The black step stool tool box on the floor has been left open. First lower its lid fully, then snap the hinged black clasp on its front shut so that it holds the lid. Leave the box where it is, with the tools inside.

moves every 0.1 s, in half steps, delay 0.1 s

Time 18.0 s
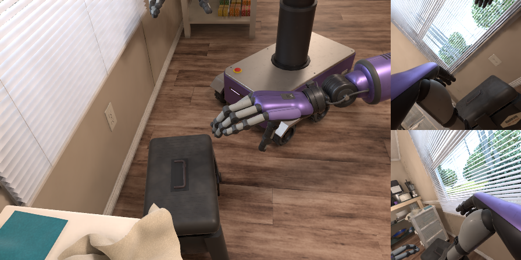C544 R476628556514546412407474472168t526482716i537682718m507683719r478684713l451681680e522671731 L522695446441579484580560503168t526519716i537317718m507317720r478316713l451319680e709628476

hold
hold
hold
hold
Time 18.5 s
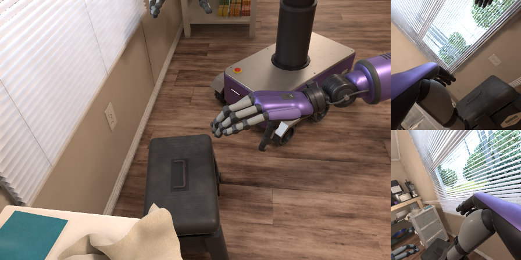C544 R476628556514546412407474472168t526482716i537682718m507683719r478684713l451681680e522671731 L522695446441579484580560503168t526519716i537317718m507317720r478316713l451319680e709628476

done
